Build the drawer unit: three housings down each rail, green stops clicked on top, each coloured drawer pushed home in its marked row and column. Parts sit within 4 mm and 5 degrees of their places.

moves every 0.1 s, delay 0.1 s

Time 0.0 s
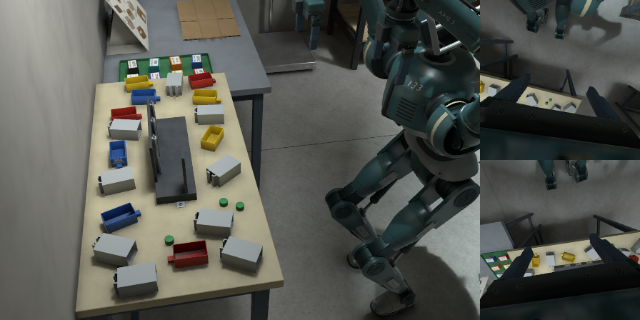C541 R545663566500600500522500403110e588630623 L586649500499600501522501402110e641631464

hold
R500498500 L500498500
R500494500e500494500 L500494500e500494500
R500488500e500487500 L500488500e500487500
R500483500e500481500 L500483500e500482499
R500478500e500479499 L500477500e499479501
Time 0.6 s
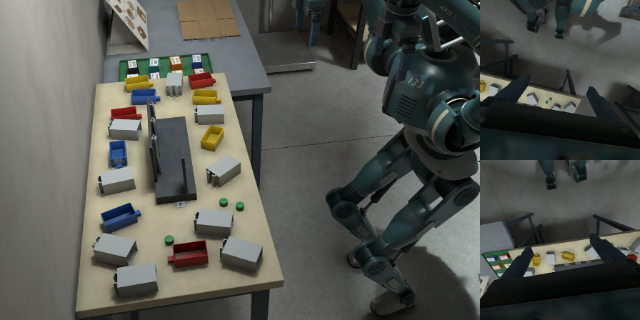C541 R545657566500600500522500403110e588625623 L586643500499600501522501402110e641626464

R500474500e500479498 L500474500e499478502
R500475500e500480499 L500475500e500478503
R500478500e500479500 L500478500e500479501
R500480500e500479500 L500480500e500479500
R500481500e500479501 L500481500e500480498
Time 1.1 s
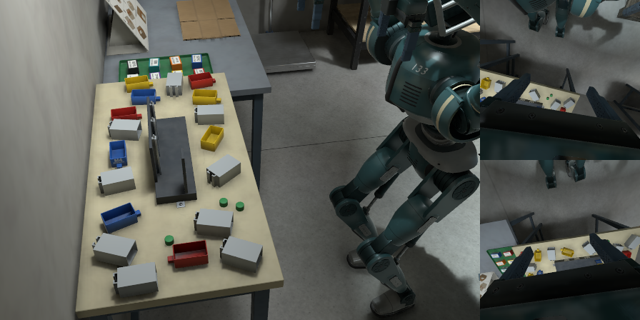C541 R545644566500600500522500403110e588614622 L586630500499600501522501402110e641614465

R500480500e500479501 L500480500e500480499
R500479500e500479500 L500479500e500479499
R500479500e500479500 L500479500e500479500
R500479500e500479500 L500479500e500479500
R500479500e500480500 L500479500e501479501
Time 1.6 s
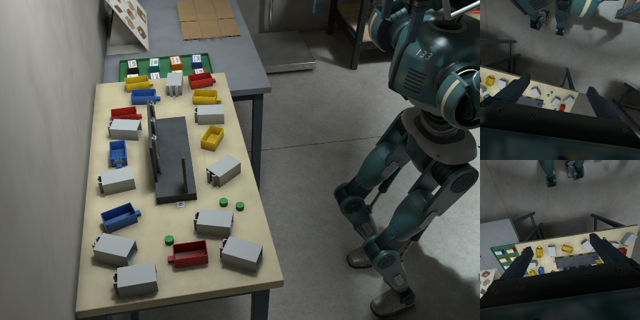C541 R545633566500600500522500403110e588602623 L586619500499600501522501402110e641603465

R500479500e500479500 L500480500e500479500
R500480500e500479500 L500480500e500480500
R500480500e500479500 L500480500e500480499
R500480500e500480500 L500480500e500480499
R500482500e500480501 L500482500e500480498
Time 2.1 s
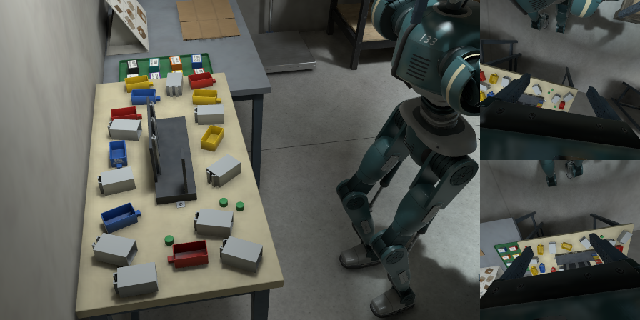C541 R545622566500600500522500403110e588591622 L586608500499600501522501402110e641592465

R500487500e500481503 L500487500e502482497
R500494500e500489502 L500494500e502490498
hold
hold
hold
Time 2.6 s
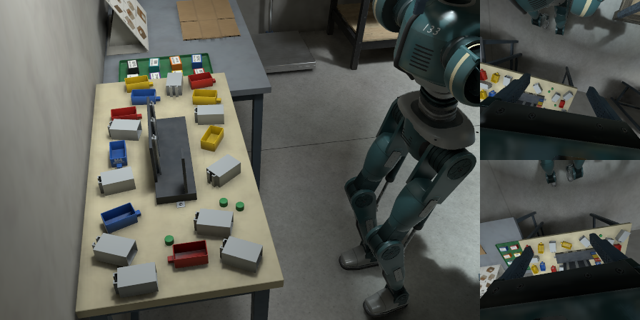C541 R545620566500600500522500403110e588586623 L586606500499600501522501402110e641587464

hold
B501500500
B507503499
B516507498
B527512498
B537516497
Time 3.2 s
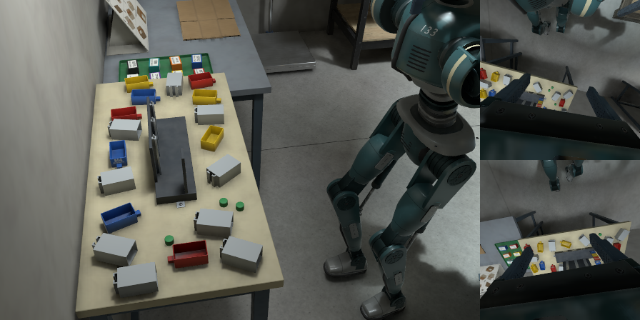C541 R540619563500600500522500402110e583586619 L581605497499600500521501402110e636587460

B545520496
B551522495
B556524495
B560526494
B561527494
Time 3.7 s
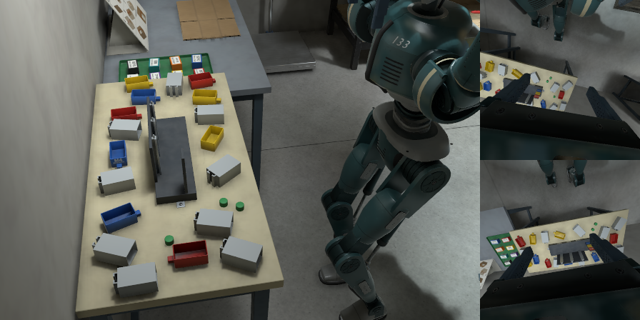C541 R515619546500600500520500402110e559586603 L555606480499600501520501402110e609587442

B561527494
B559525495
B555523495
B550521495
B542519496
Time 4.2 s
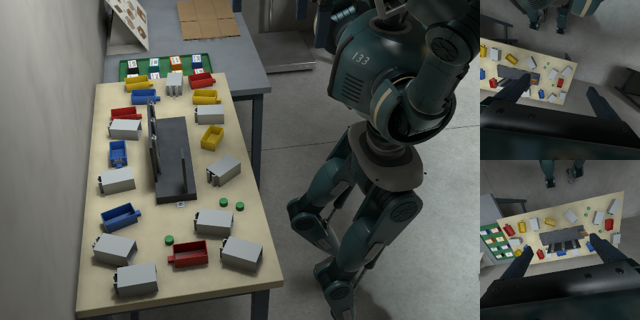C541 R487620529500600500518500402110e533586585 L526606462500600501518501402110e580587423

B535515497
B525511497
B515506498
hold
hold
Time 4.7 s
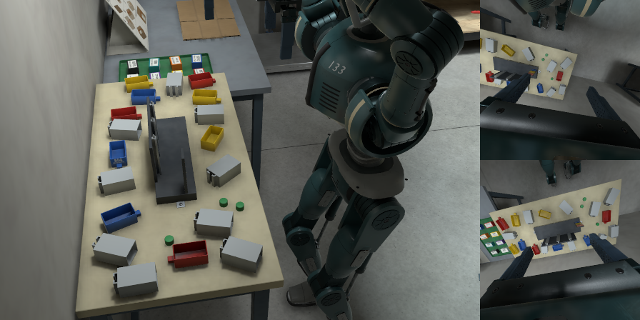C541 R477620523500600500517500402110e523586578 L515606455500600501517501401110e568587416

R503500501500503500500 L502499500500504501500 B500500500
R502504500500508499468e496502503 L499503498500510501468
R502523497500520497500e489508511 L495521495500522501500e488517477
R505543497500531495500e484514519 L495539493500535503500e482531462
R509555497499538494500e479519524 L495550490500544504500e486537458
